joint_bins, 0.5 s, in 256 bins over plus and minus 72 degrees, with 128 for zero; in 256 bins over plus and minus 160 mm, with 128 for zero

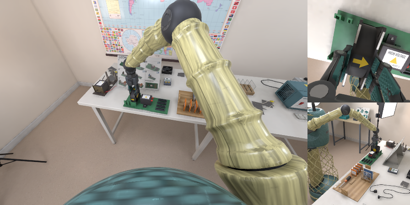R joints 119 -11 25 73 -22 -50 54, 845 116 131, 0 -1 -100, -28 -96 1, 36. Torso joints 801. Camera 132 -5 731, 70 -4 -72, -5 -100 0

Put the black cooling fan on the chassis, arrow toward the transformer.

126 128 127 128 128 129 128 64 128
